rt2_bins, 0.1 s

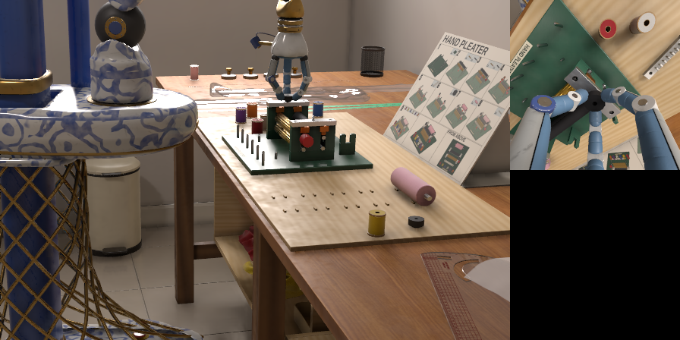R 442 76 929, 0 0 -100, 86 51 0, 22, tips 0 -19 146, 16 8 146, -16 10 146. Base. Camera 325 -1908 1338, 2 96 -29, 100 -2 2

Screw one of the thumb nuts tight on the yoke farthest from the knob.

0 128 128 128 128 128 86 243 128 128 128 128 128 128 128 128 128 128 128 128
